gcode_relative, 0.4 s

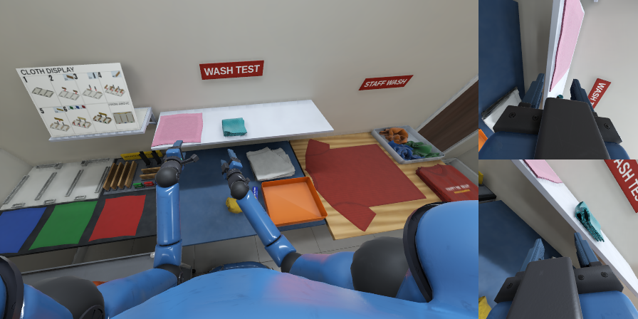R 615 -1 1135, 96 18 -20, 27 -54 79, 62. L 635 212 1202, 94 0 -35, 35 0 94, 54. Base. Head -6 52. Camera 105 -8 1761, 61 -7 -79, -11 -99 0

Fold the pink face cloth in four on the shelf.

T1 G91 G1 X5.9 Y50.8 Z10.2 A-14.3 B1.7 C1.5 S61.8
T2 G91 G1 X-3.1 Y49.8 Z-9.5 A0.0 B0.0 C0.9 S56.9
